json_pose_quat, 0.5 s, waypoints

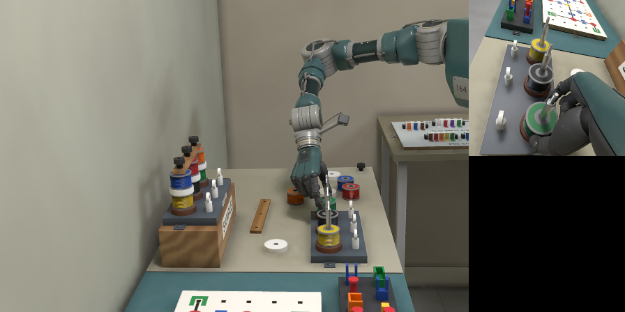R 471 -86 60, -21 27 -94, 78 62 0, 32, tips 15 14 125, 16 76 126, 6 45 62, -10 42 56, -22 42 51. Base. Camera 1220 1091 620, -38 -87 -30, -91 42 -6
{"arm": {"position": [0.471, -0.086, 0.060], "rotation": [0.157, -0.429, -0.886, -0.078], "gripper": 0.032, "thumb": [0.015, 0.014, 0.125], "index": [0.016, 0.076, 0.126], "middle": [0.006, 0.045, 0.062], "ring": [-0.010, 0.042, 0.056], "little": [-0.022, 0.042, 0.051]}, "base": [0.000, 0.000, 0.000]}

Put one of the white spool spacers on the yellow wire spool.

{"arm": {"position": [0.475, -0.085, 0.111], "gripper": 0.046, "thumb": [0.015, 0.005, 0.125], "index": [0.015, 0.088, 0.126], "middle": [0.006, 0.044, 0.070], "ring": [-0.010, 0.040, 0.062], "little": [-0.022, 0.041, 0.055]}}
